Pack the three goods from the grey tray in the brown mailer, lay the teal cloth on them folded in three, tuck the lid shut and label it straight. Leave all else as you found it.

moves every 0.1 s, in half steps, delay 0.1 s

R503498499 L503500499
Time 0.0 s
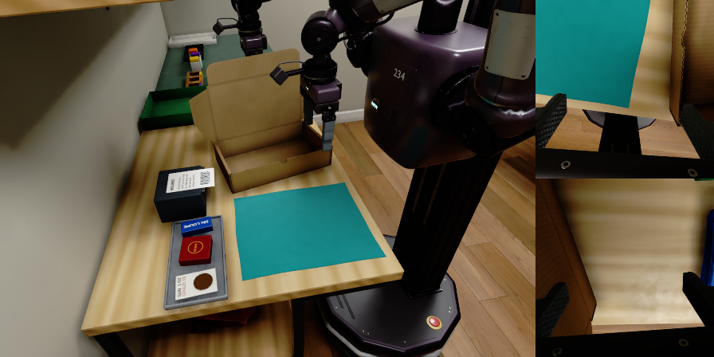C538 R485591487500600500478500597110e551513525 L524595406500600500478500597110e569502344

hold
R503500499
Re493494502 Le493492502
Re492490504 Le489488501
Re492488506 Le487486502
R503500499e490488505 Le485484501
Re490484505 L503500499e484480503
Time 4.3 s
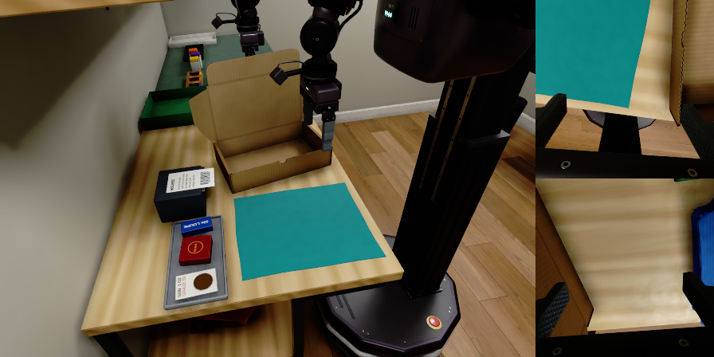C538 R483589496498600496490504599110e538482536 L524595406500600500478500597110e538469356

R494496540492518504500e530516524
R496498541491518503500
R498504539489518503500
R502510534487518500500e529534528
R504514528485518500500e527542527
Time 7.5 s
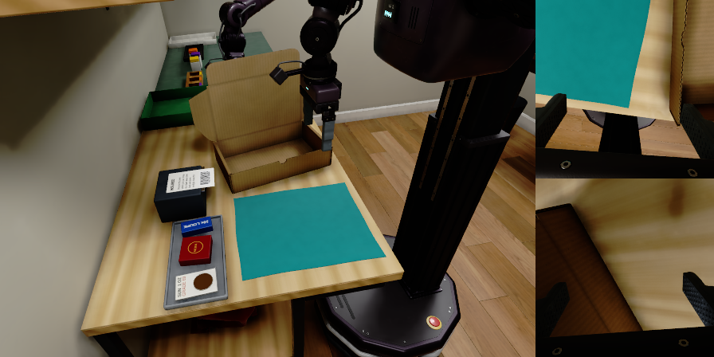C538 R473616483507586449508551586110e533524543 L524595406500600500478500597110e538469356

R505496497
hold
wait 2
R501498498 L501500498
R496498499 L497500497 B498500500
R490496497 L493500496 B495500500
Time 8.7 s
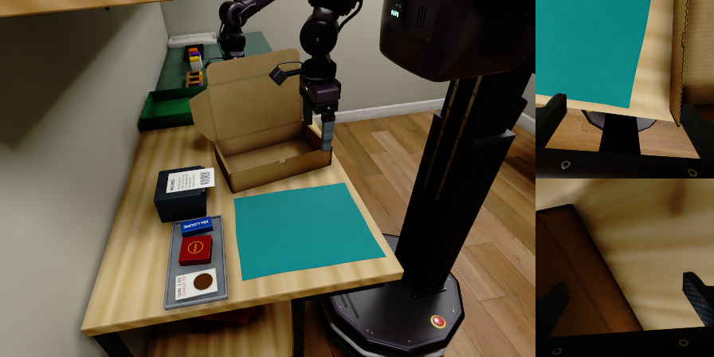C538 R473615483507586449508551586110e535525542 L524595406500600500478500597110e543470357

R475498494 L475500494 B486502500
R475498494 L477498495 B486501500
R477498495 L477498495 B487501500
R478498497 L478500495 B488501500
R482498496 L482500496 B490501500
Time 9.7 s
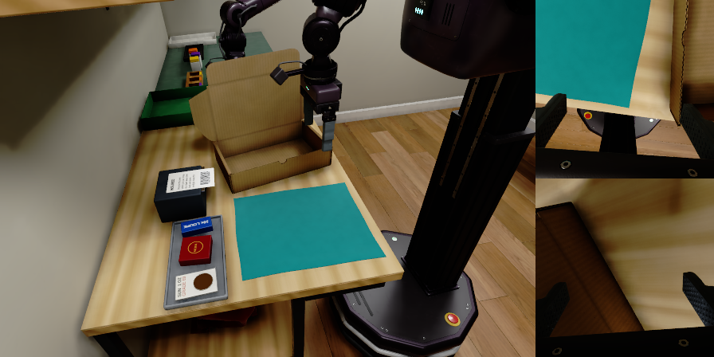C538 R474615483507586449508551586110e537527537 L525595406500600500478500597110e552471359

hold
hold
hold
R504498499
hold
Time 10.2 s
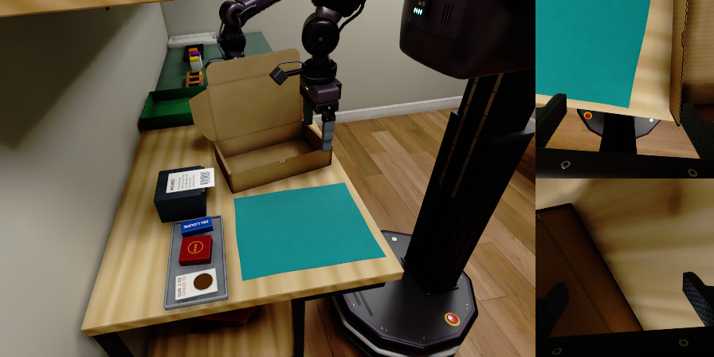C538 R473615483507586449508551586110e537527537 L524595406500600500478500597110e552471359

hold
hold
hold
R501476496499502504500 L503498490500462500500
R501450492495504509500 L504500482499426502500
R499420489493506515500 L505500478501414503500
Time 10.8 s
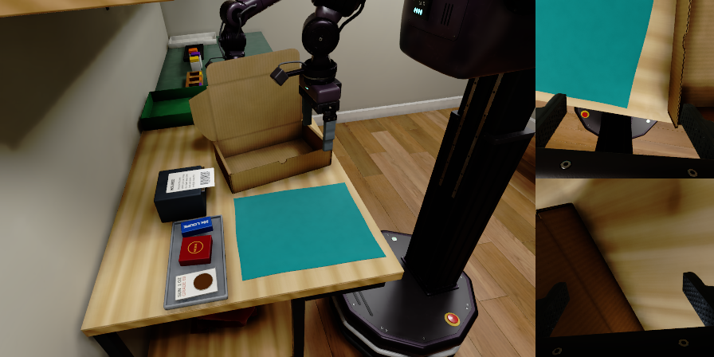C538 R473613483506585448508551586110e538526538 L524595406500600500466500594110e552472357

R498398487490508518500 L504500474501414503500
R496388486490508520500 L504500461501416503500
R497388484490508520500 L504502449501418503500
R495388484488508519500 L504504442503418505500
R493390481488508519500 L505504439503420505500e517528432
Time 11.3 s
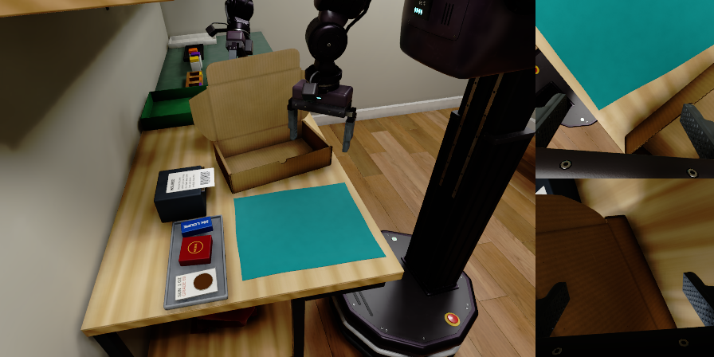C538 R472584479485579441504560580110e553520548 L525595395498600500405498532110e554478341

R493390470490508520500 L504502436503422503500e522530429
R493396456490506520500 L505502439503422503500e526526437
R492408439498492520500 L505502439505420504500e530538432
R493424424508476519500 L505502439505420504500e534542431
R491440409514468517500 L501502437505422504500
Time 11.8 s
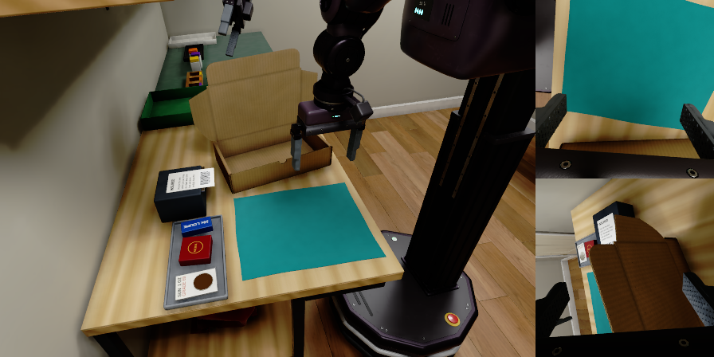C538 R469558470471571436495566575110e556518549 L525596380494600501407495464110e560485325

R491452403514468515500e416480448 L500504439508422502500e544540441
R496466400514468517500 L503502438508420502500e548544442
R505484399516468516488 L507502437508420502500e551534451
R518524411523478507500 L506502441510422503500
R527560429528490496478 L504502442510422503500e553540460
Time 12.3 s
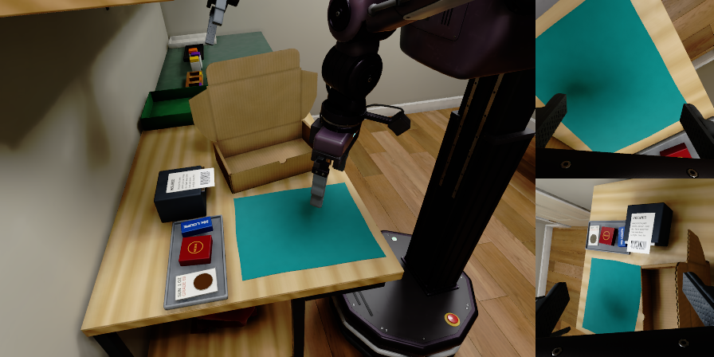C538 R467547443480576439462551577110e534513535 L525597362490600502459498409110e573496308

R531584449530498493500 L502502440510422503500
R535596463528500492468 L505502439510422501500
R539600470526500491500e465494445 L504502440512422502500
R538600474526500491460e466494443 L504502442512422502500
R536596474526502491460e464508436 L504500442513422500500
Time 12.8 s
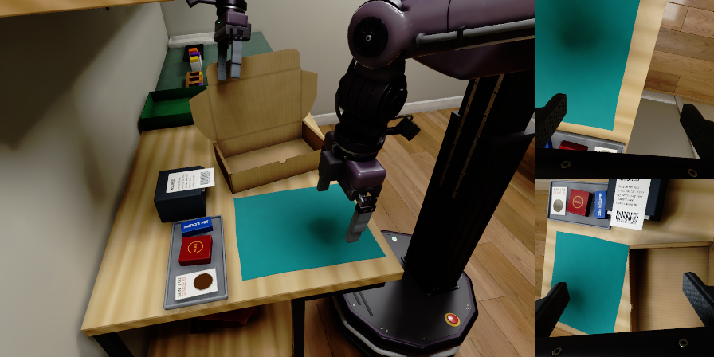C538 R475571428488591461460532586110e521512520 L525598345486599504533508406110e590505299

R538600472526502491462e464512423 L502502442515422500500
R536600474526500491500e467516420 L502502442515422500500
R536596474526500491478e470514409 L504502440515424500500
R538594474525500493500e475518406 L504500442515424499500
R535586475523500493480e484528407 L504500442515422499500e530512497
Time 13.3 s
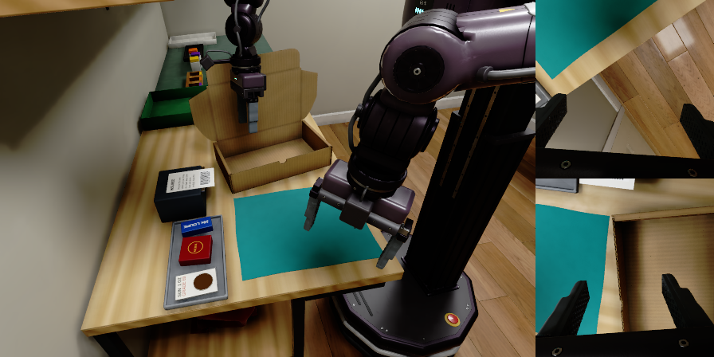C538 R486601420496599488463510592057e511516494 L526599327482598506591519463110e605511295

R526566483518500495500e489518423 L504502442517422499500
R518542491511500497500e498502447 L504500442518422497500
R508516496504500499500 L502498448518424497500
L504500453518422497500
L503500463518420495500
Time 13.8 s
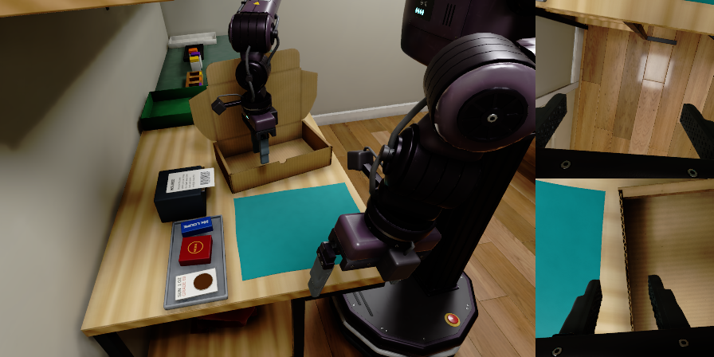C538 R491614415500600500463500593045e509518482 L526600312479597509593517531110e612514295

L502500475519418493500
L502500482519416493500
L502498486516422495500
L502498492511452497500
R503498503
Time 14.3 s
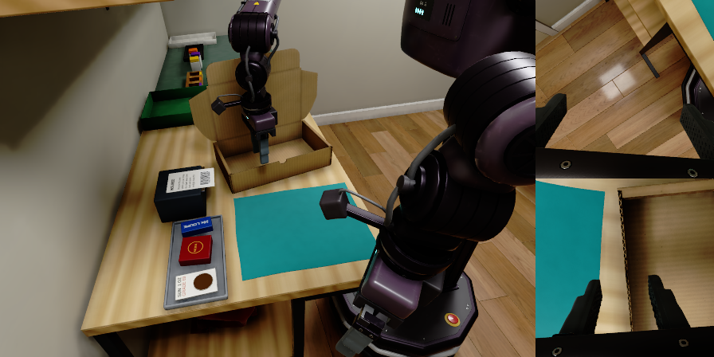C538 R491614416500600500463500593045e509518482 L526600304478597509544502590110e615516295

hold
hold
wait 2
R501500504 L503496505
R500500506
hold
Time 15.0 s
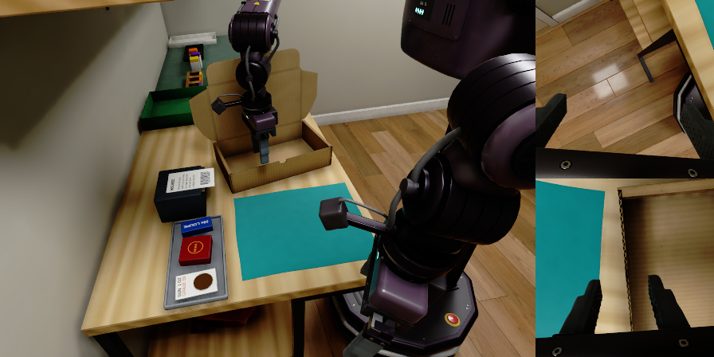C538 R491614416500600500463500593045e509518482 L527600304477597509538500593110e615516295

hold
hold
R501524503500500500497
R501548503
R501556503
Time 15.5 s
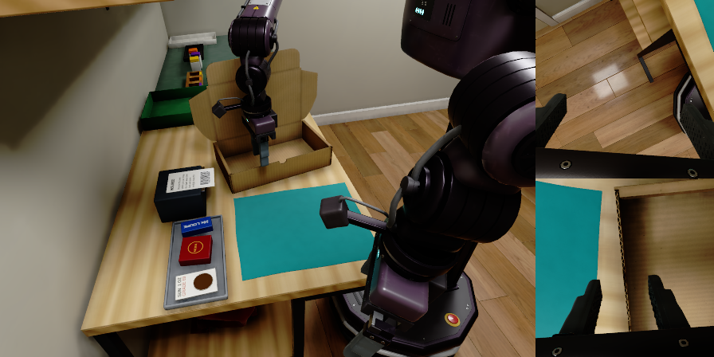C538 R491620416500600500463500593042e510521482 L527600304477597509538500593110e615516295

R501550503
R503530503
hold
R501498503 L503496503
R501498503500500500494
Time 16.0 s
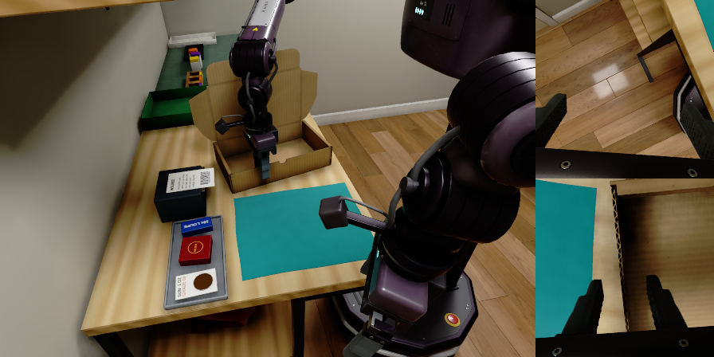C538 R491627416500600500463500593042e510525480 L527600304477597509538500593110e615516295

hold
hold
hold
R501498503500500500494 L501498503
hold
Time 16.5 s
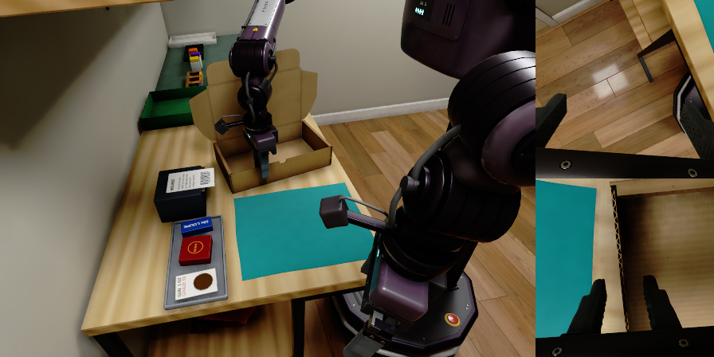C538 R491627416500600500463500593030e510525480 L527600304477597509538500593110e615516295

R501498503500500500494
hold
R501498503498500499494
hold
R503500503500500500494
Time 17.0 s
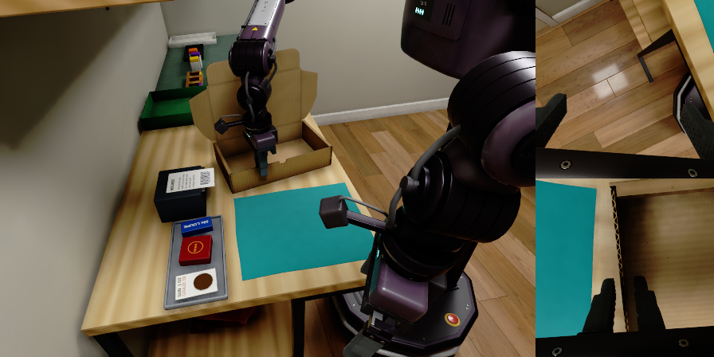C538 R490627417500600500463500593018e510525481 L527600304477597509538500593110e615516295

hold
R501498503500500500497
R501498503
R501498503500500500497
hold
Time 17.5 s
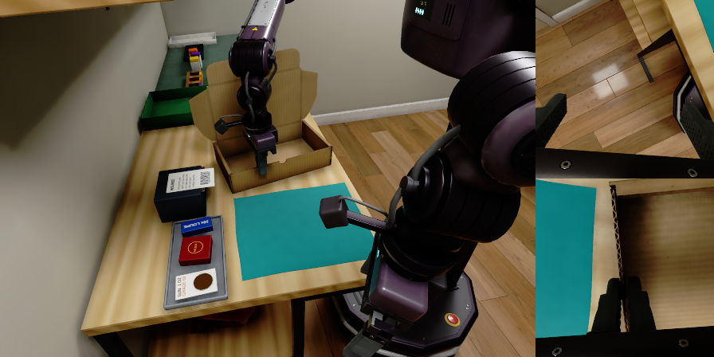C538 R491627416500600500463500593003e510525480 L527600304477597509538500593110e615516295

hold
hold
R515500505500486500497
R531498508499472502500e499488504
R539498510499466502500
R538500512500466500504
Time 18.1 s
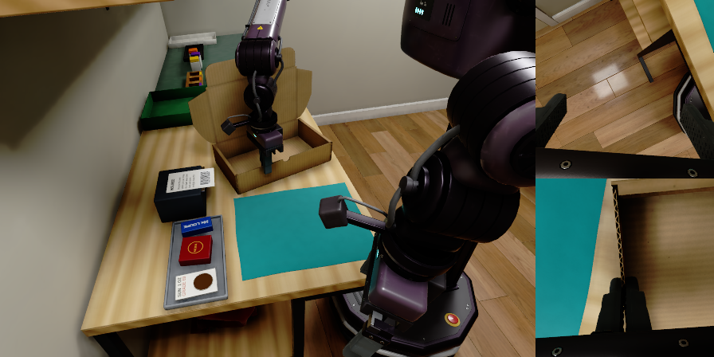C538 R495627417500600500451500587003e510524482 L527600304477597509538500593110e615516295

R536500512500466500500
R536498513500464500500
R537498516500464500500
R538498518500466500500
R537500522500466500500e500486513
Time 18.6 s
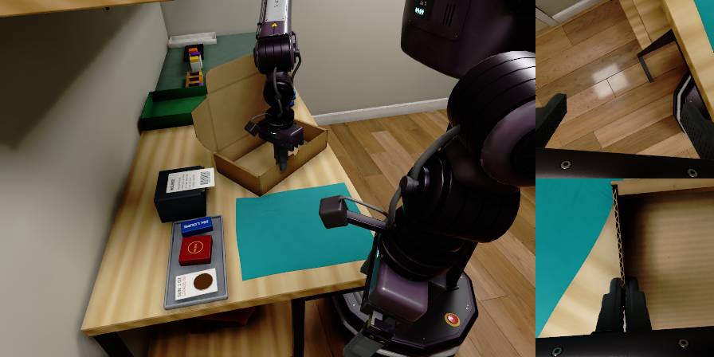C538 R505627420500600500424500565003e510522485 L527600304477597509538500593110e615516295

R534500524500466500500 Le494498500
R534498524500466500500
R533498527500464500500
R531500529500466500500
R530500531500466500500
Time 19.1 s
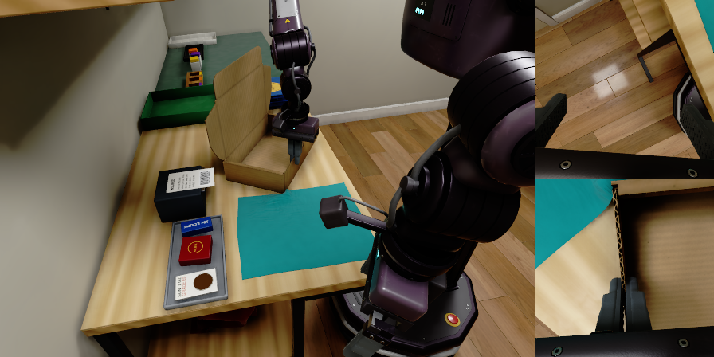C538 R514627427500600499407500536003e510518490 L527600304477597509538500593110e615516295

R530500532500466500500
R530498532500466500500
R526498536500466500500
R524500537502466501500
R525500535502466501500
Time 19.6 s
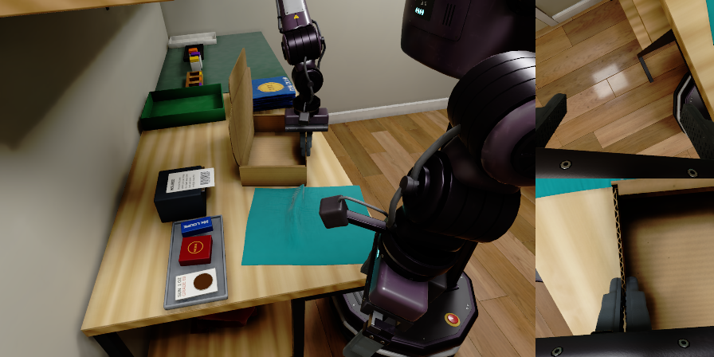C538 R522627436500600499400500500003e512516498 L527600304477597509538500593110e615516295

R523498533500470500531e507510532
R512498521500482500500e507514525
hold
R501500503
hold
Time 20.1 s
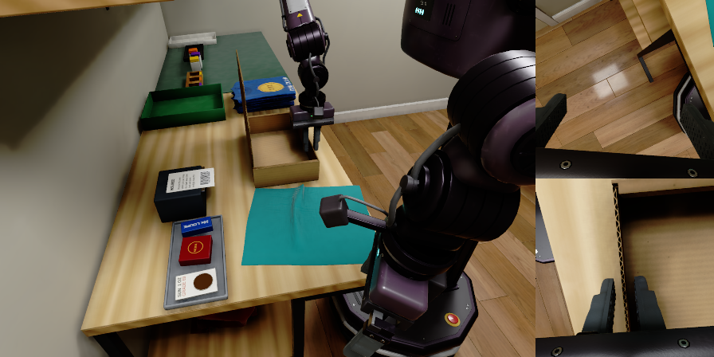C538 R525627441500600499401500485026e513517502 L527600304477597509538500593110e615516295

hold
R501496503
R501478503
R501456504
R498436514499502502500
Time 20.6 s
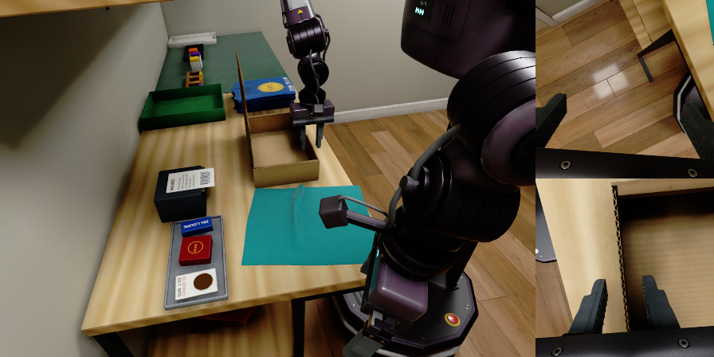C538 R525622441500600499401500485034e514514504 L527600304477597509538500593110e615516295

R491428529498504506500
R483442553494510513500e540466580
R474464574490516520503
R472476581487516521500e583518623
R473478579490516520500e594530614
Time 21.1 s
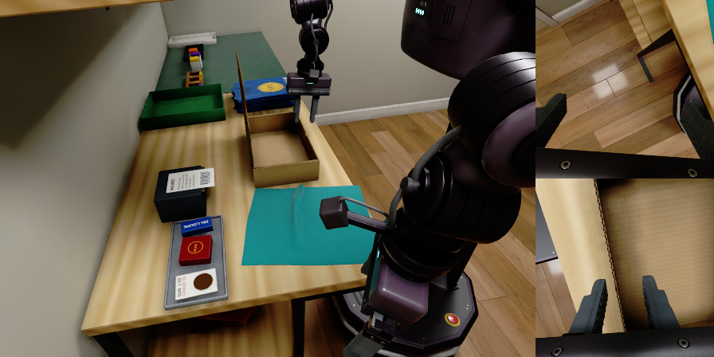C538 R520609453488599494401488495034e523508521 L527600304477597510538500593110e615516295

R477482566491514516500
R484488545494510513500
R490494524
R498498508
hold
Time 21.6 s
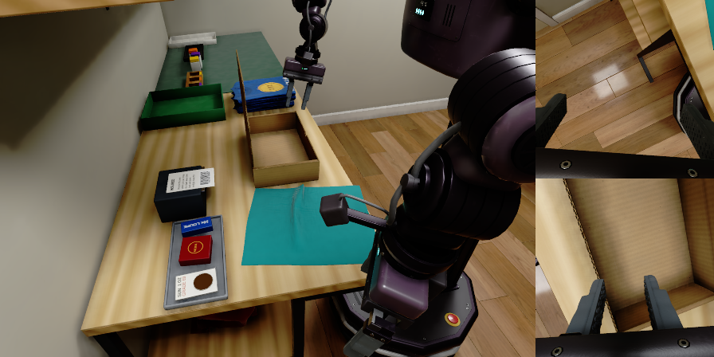C538 R515606467476597490403477505037e544514543 L527600304477597509538500593110e615516295

hold
hold
hold
B503498496
B512492486
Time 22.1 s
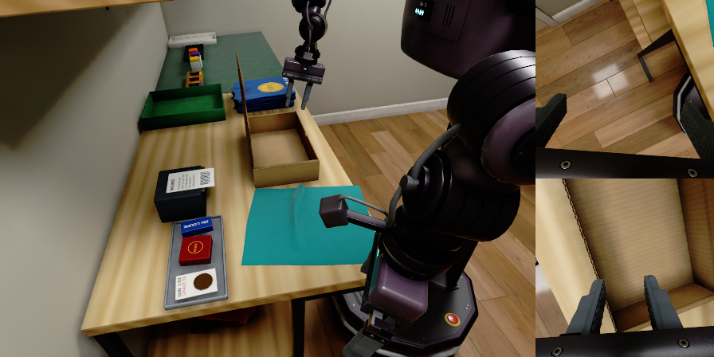C538 R515605467476597490403477505037e544514543 L526600304477597510538500593110e614516295

B523483473
B533475461
R491506510498500499500 B539470453
B541469450
R504498501 B538471453
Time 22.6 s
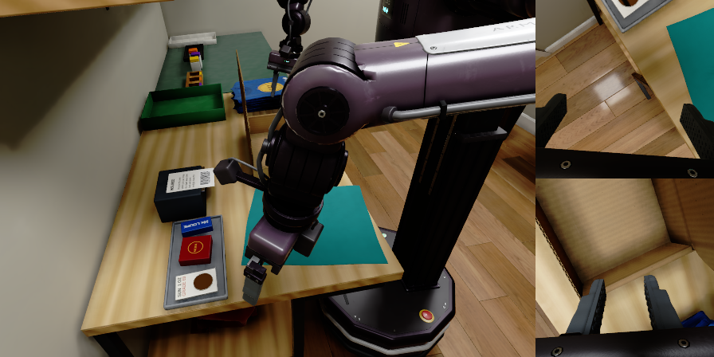C538 R501606492475597493405477520037e542514562 L487600330479597513552500586110e573516307

B531476462
R512494495 B521484474
B509493488
hold
hold
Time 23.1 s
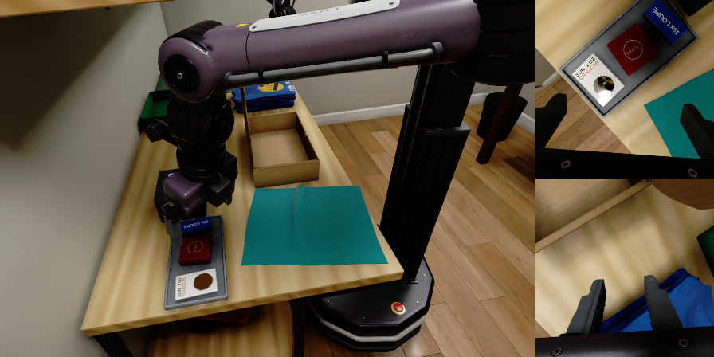C538 R496606507475597495407477528037e543514574 L468600347480597514559500581110e552517316

hold
hold
hold
hold
hold
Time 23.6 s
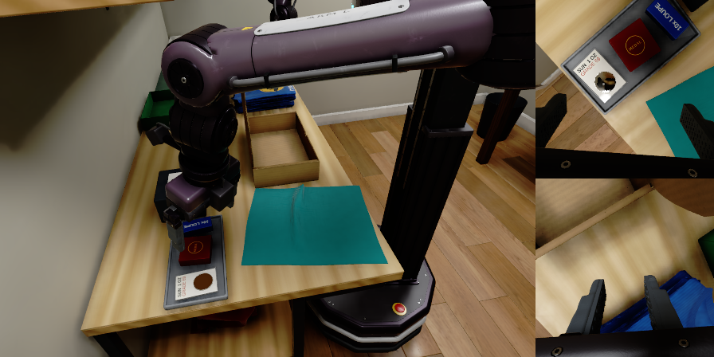C538 R496606506475597495407477527037e542514573 L468600345480597514559500581110e552516316

hold
hold
L493512508496516499494
L483526520491532495486
L477536526487542494500
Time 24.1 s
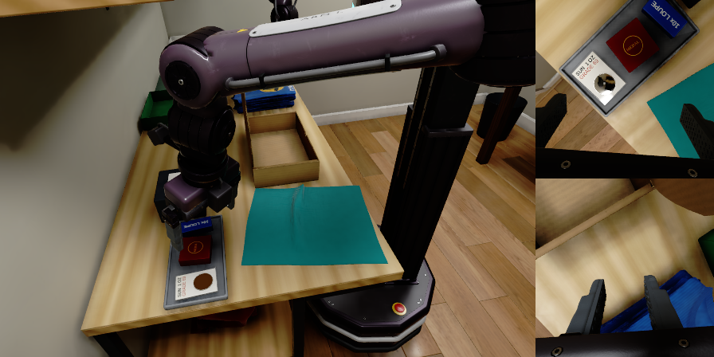C538 R497606505474597496407476527037e542514573 L468602346482597514565501576110e550516316

L476540528487548494479
L476540528488550492500
L476540528487550494481
L476540528487550494500e421492544
L477538526487548494494
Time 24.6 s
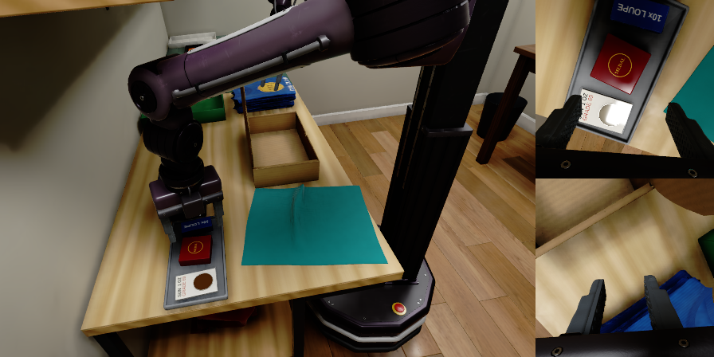C538 R496606506474597495407477527037e542514573 L460615355496600507594502534081e526513326

L476532524487544494500e435512545
L481528519491536495500e450518539
L492516512494520498500e471510524
hold
hold
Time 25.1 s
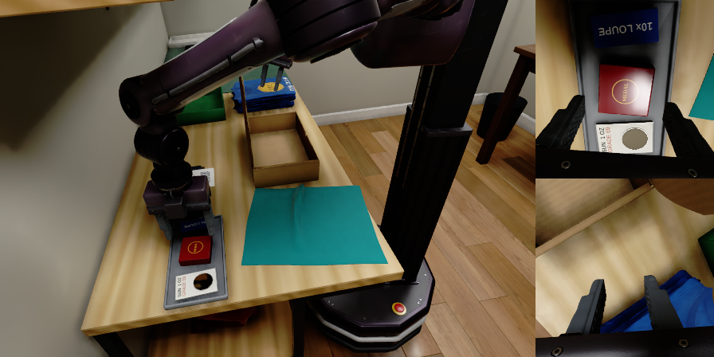C538 R496606506475597495407477527037e543514573 L455621359500600500600500507075e515515334

hold
hold
L500500500
L500512500
L502530501
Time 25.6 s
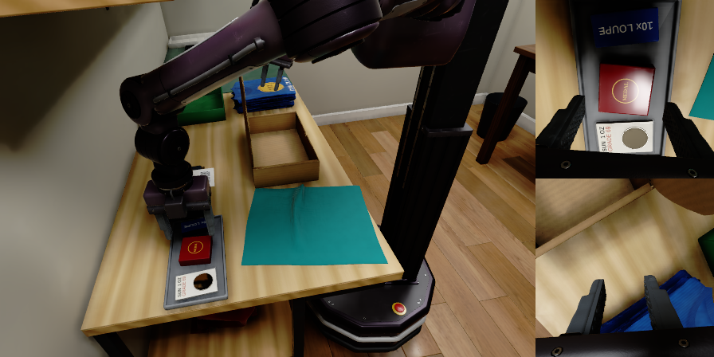C538 R496606506474597495407477527037e543514573 L455622359500600500600500508075e515515334

L502542501
L499544502500498500500
L499540502
L502534501
L502522501
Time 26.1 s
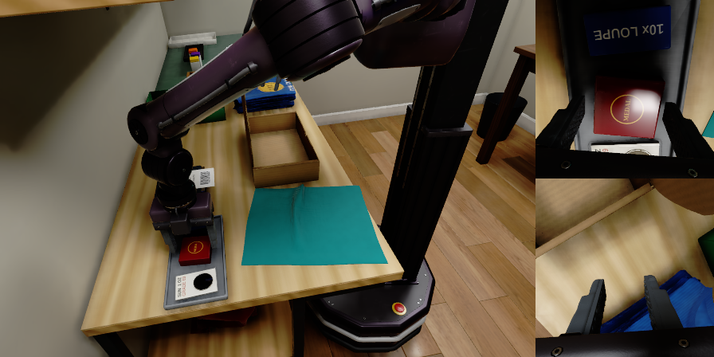C538 R496606506474597495407477527037e543514573 L455633359501600500600500509075e512520336

L502508501
hold
hold
L503498499502500501497
hold
L502498501500500500500
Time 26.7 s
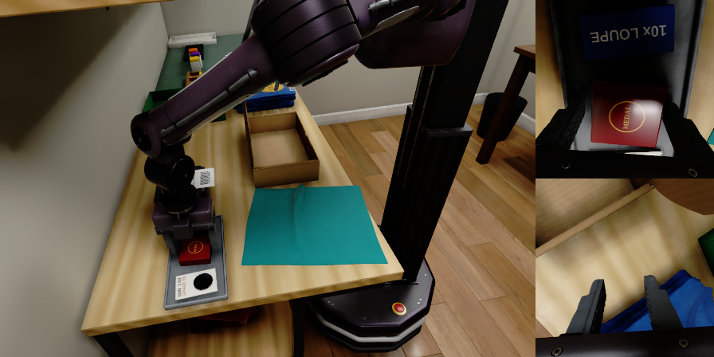C538 R496606506474597495407477527037e543514573 L455635359500600501600500509075e512522337

hold
L502498501500500500497
hold
L503500499500500500497
hold
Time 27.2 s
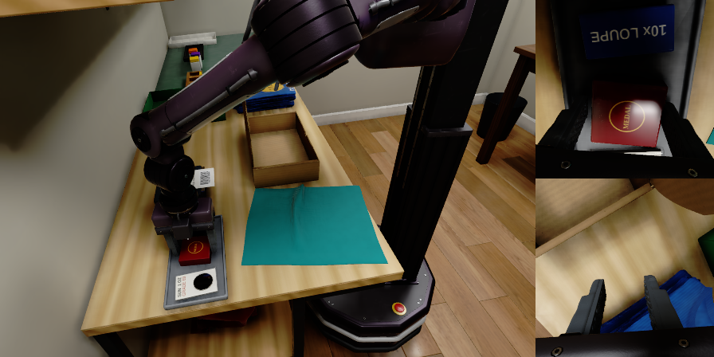C538 R496606506474597495407477527037e543514573 L455635359500600501600500509066e512522337

L502498501500500500497
hold
L502498501499500502497
hold
L502498501500500500497
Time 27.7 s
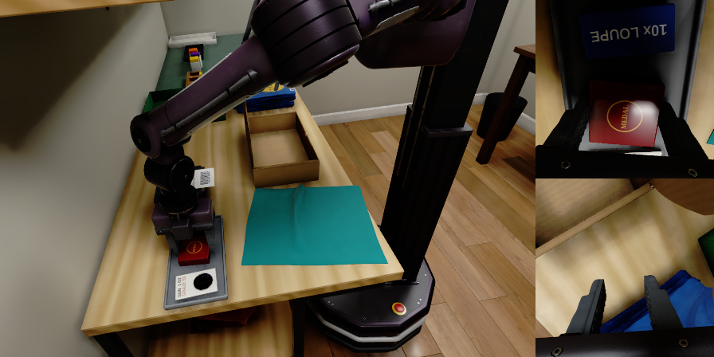C538 R496606506474597495407477527037e543514573 L455635359500600500600500509063e512522337

L502498501500500500497
L502498501500500500497
hold
L502498501500500500497
L502484501
L502460501
L515442507
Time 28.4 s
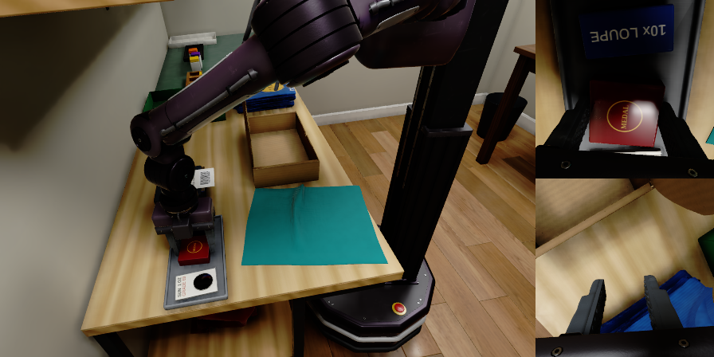C538 R496606506474597495407477527037e543514573 L455634359500600500600500509063e512521337

L539438517
L560448528500498500500e534476473
L578466539e536482472
L589480545500498500500e535492475
L591482544e531498481
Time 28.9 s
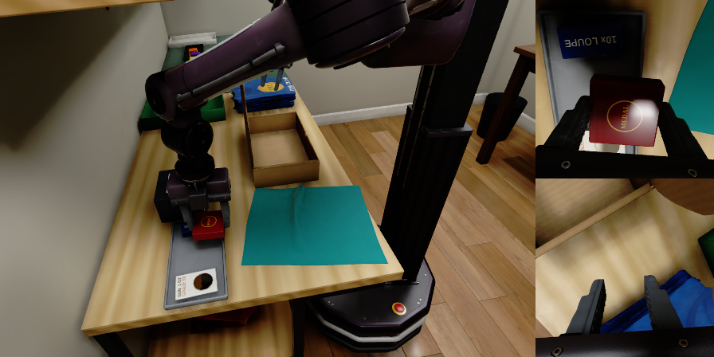C538 R496606506474597495407477527037e542514573 L469620366499600500600501510063e524515327

L591480544501498498500
L590482546501496498500
L587484549
L583484556500498500500
L573486567500498500500e477498514
